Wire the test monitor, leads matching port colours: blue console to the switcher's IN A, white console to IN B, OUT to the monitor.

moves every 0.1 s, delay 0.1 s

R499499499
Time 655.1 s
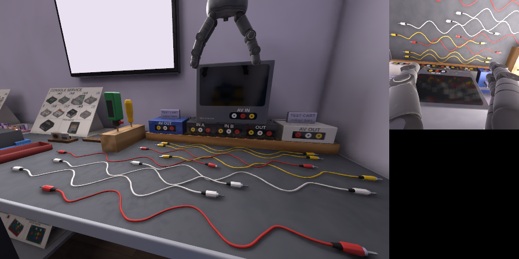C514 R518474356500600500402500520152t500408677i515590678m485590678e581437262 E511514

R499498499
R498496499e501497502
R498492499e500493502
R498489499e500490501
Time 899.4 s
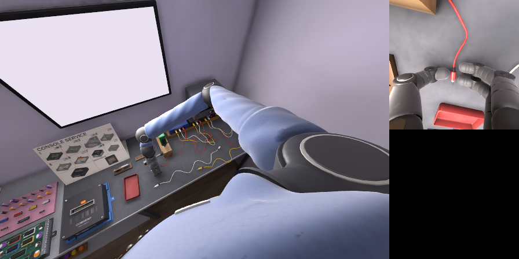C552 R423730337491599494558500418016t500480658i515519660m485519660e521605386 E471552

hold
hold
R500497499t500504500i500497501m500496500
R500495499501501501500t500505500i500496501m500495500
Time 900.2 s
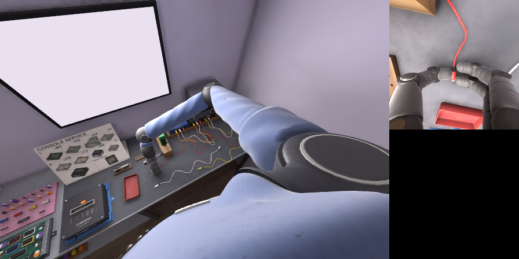C552 R423730337491599495556501417005t500485658i515513660m485513660e522604386 E471552

R500499499500501500500t500499500i500495500m500500499
Rt500502498i500498499m500497498
Rt500509494i500494496m500492495
Rt500515490i500490493m500487493
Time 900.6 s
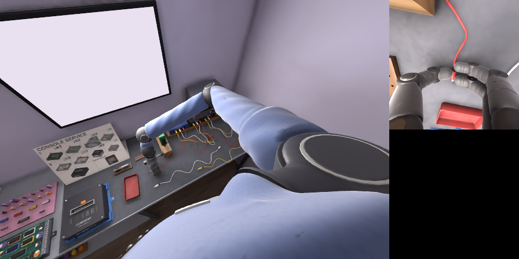C552 R423730337491599495555501416003t500485659i515509660m485512660e522605386 E471552

R499498498t500517489i500488492m500485492
R498493497t500518489i500487492
R497487495500499500500
R494480491500498501500m500484491
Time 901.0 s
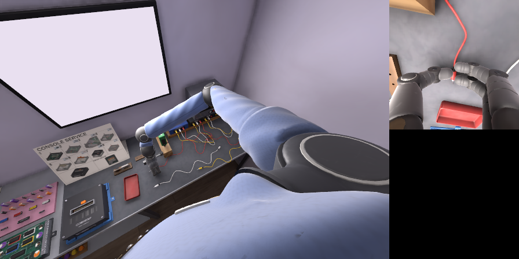C552 R422728336491599494555501417002t500486659i515510660m485512661e522604386 E471552

R491477487499498501500
R488479482499498501500
R486484478499498501500
R484488475499497501500
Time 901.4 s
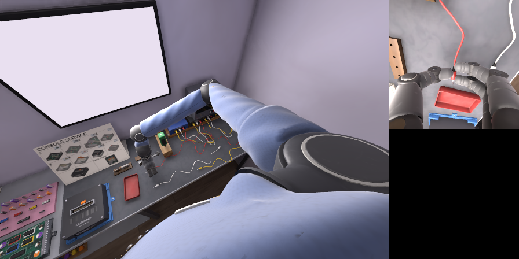C552 R418719330489599493558501418002t500486659i515510660m485512661e519601386 E471552

R484491474e479499495
R484494473499498500500
R484495473499498501500
R484496473499498501500
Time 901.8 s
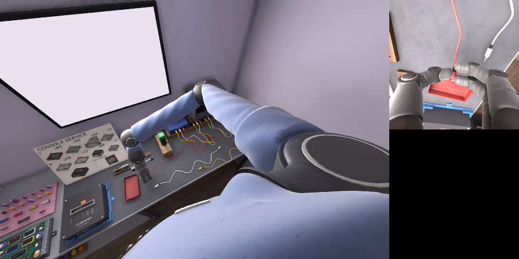C552 R411716319488599491561500420002t500486659i515510660m485512661e510601384 E471552

R484496473499498501500
R484496473499498501500
R484496472499498501500
R484496473500498501500
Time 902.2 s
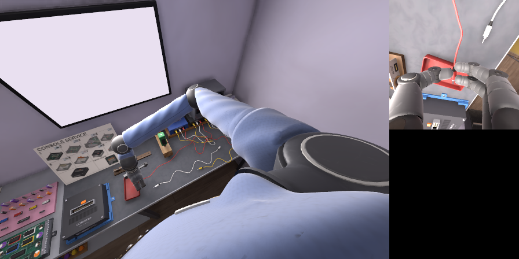C552 R404715308487599489563500422002t500486659i515510660m485512661e501604381 E471552

R484496472500498501500
R484496472499498501500
R484496474499498501500
R486497478499498501500
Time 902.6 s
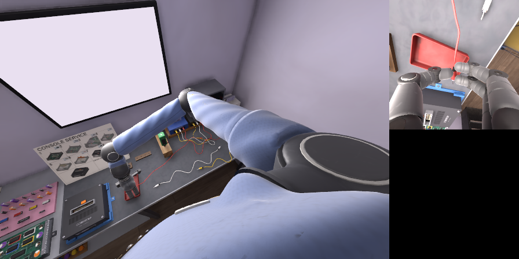C552 R398714296486598488565500424002t500486659i515510660m485512661e492606376 E471552

R490497483
R495498490500500501500
R498499496e498498500
hold
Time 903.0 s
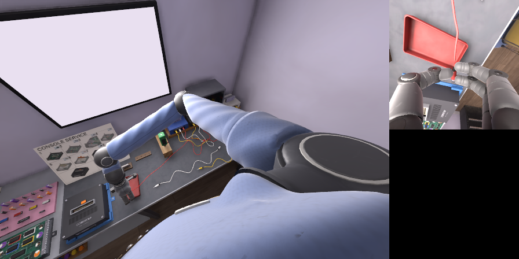C552 R394713291485598487566500425002t500486659i515510660m485512661e486607373 E471552

hold
R498494495499500501500
R496488492
R494483489498500502500
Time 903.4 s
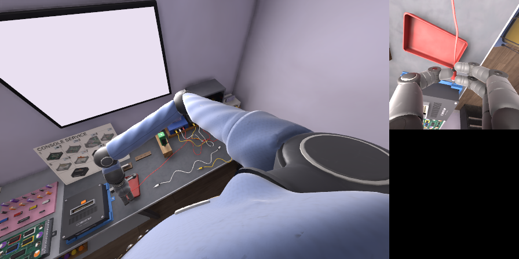C552 R393711290484598486566500425002t500486659i515510660m485512661e486606373 E471552

R492480486498500503500
R492479484498500503500
R491480483497500502500
R490481482497499502500
